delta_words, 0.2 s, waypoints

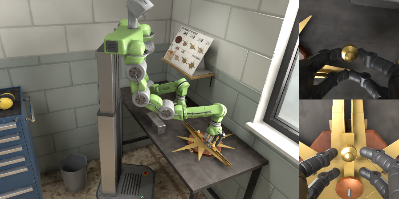R 439 988 1245, 0 100 0, -90 0 -44, 33, tips 18 -25 147, 18 24 147, -18 24 146, -18 -24 146. L 245 938 1469, -1 100 0, -50 0 86, 18, tips 18 17 146, 18 -17 146, -18 -5 142, -18 6 142. Base. Camera 1864, 2 48 88, 100 -5 0

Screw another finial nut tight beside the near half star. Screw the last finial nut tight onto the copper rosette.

R left 7 near 6 ccw 29 close 1t500500500i500500500m500500500r500500500 L right 0 close 15t500482492i500524489m500511494r500490495 B500500500
